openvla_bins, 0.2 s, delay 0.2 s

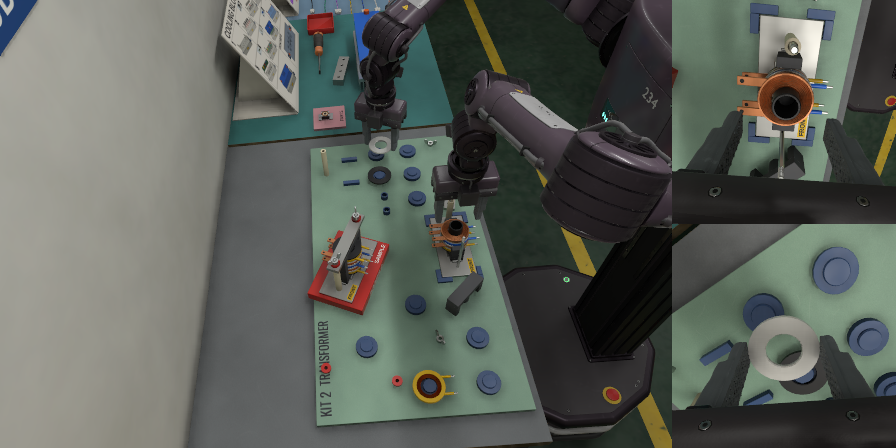R 109 -200 1155, 9 61 79, 91 27 -31, 57. L 241 -20 937, 8 61 79, 100 -9 -4, 66. Base. Camera 1659, -9 -61 -79

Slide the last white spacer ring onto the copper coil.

142 142 97 127 121 118 111 118 158 109 128 128 128 151 128 128 128
